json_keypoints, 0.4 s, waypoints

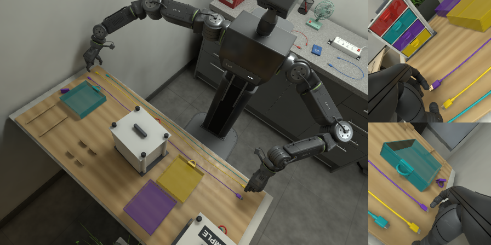R 402 -695 57, 0 0 -100, 100 -8 0, 44, tips 12 0 103, 13 77 102, 5 36 63, -8 34 56, -18 33 50. L 497 297 59, 0 0 -100, -100 8 0, 15, tips 14 -20 90, 14 -59 91, 5 -37 62, -8 -34 55, -18 -33 50. Base. Camera 945 84 1010, -49 -17 -85, -53 83 14
{"right": {"points": [401.9, -695.2, 177.1, 369.8, -692.2, 57.2, 433.8, -697.5, 57.1], "thumb": [12.4, -0.1, 103.3], "index": [12.8, 76.9, 102.0], "middle": [5.0, 36.5, 62.5], "ring": [-8.0, 33.7, 55.5], "little": [-18.2, 33.3, 49.9]}, "left": {"points": [497.0, 297.1, 178.7, 479.3, 298.7, 58.8, 514.3, 295.8, 58.7], "thumb": [14.3, -20.0, 90.4], "index": [14.4, -58.6, 91.3], "middle": [5.2, -36.7, 62.3], "ring": [-8.1, -33.8, 55.4], "little": [-17.9, -32.6, 49.7]}, "base": [0.0, 0.0, 0.000]}

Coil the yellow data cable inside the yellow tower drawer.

{"right": {"points": [401.5, -695.8, 171.6, 381.9, -694.0, 51.6, 421.2, -697.2, 51.6], "thumb": [13.8, 17.9, 90.4], "index": [13.8, 60.4, 91.7], "middle": [5.1, 36.6, 62.9], "ring": [-8.1, 34.3, 55.9], "little": [-18.1, 33.3, 49.7]}, "left": {"points": [497.5, 295.3, 172.7, 479.8, 296.9, 52.8, 514.9, 294.1, 52.7], "thumb": [14.8, -19.3, 90.5], "index": [14.7, -58.9, 91.4], "middle": [5.2, -36.8, 62.1], "ring": [-8.1, -33.8, 55.1], "little": [-17.7, -32.6, 49.8]}, "base": [0.0, 0.1, 0.000]}
